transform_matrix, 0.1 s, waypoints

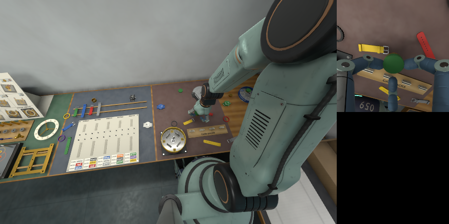R 317 -15 873, 1 0 -100, -8 -100 0, 36, tips 0 -25 133, 24 15 133, -22 13 131. Base. Head -6 63. Camera 36 204 1510, 45 -5 -89, -11 -99 0
matrix: 0.997 -0.081 0.009 0.317 -0.081 -0.997 -0.001 -0.015 0.009 0.000 -1.000 0.873; gripper: 0.036; thumb: 0.000 -0.025 0.133; index: 0.024 0.015 0.133; middle: -0.022 0.013 0.131
base: 0.000 0.000 0.000
head: -0.105 1.097

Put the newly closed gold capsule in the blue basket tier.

matrix: 0.982 -0.186 0.010 0.333 -0.186 -0.982 -0.002 -0.078 0.010 0.000 -1.000 0.883; gripper: 0.033; thumb: 0.000 -0.023 0.132; index: 0.022 0.013 0.131
head: -0.095 1.096
